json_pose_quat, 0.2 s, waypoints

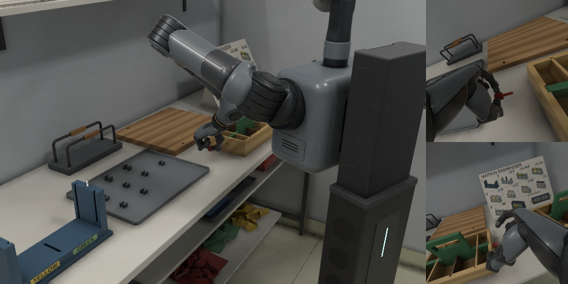R 538 -310 144, 12 76 -63, 99 -15 0, 39, tips 17 9 116, 27 84 117, 6 44 75, -13 40 66. L 478 77 44, 10 -21 -97, -82 -57 4, 3, tips 16 -31 108, 25 -57 109, 6 -45 64, -14 -42 57. Base. Camera -656 914 708, 73 -55 -41, -60 -80 1
{"right": {"position": [0.538, -0.310, 0.144], "rotation": [0.278, -0.686, -0.588, -0.325], "gripper": 0.039, "thumb": [0.017, 0.009, 0.116], "index": [0.027, 0.084, 0.117], "middle": [0.006, 0.044, 0.075], "ring": [-0.013, 0.040, 0.066]}, "left": {"position": [0.478, 0.077, 0.044], "rotation": [0.071, 0.880, -0.460, 0.094], "gripper": 0.003, "thumb": [0.016, -0.031, 0.108], "index": [0.025, -0.057, 0.109], "middle": [0.006, -0.045, 0.064], "ring": [-0.014, -0.042, 0.057]}, "base": [0.000, 0.000, 0.000]}

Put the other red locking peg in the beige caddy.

{"right": {"gripper": 0.038, "middle": [0.006, 0.044, 0.074]}, "left": {"position": [0.479, 0.053, 0.039], "rotation": [0.076, 0.852, -0.510, 0.089], "gripper": 0.000, "thumb": [0.018, -0.037, 0.106], "index": [0.024, -0.051, 0.106], "middle": [0.006, -0.045, 0.063], "ring": [-0.013, -0.043, 0.057]}}
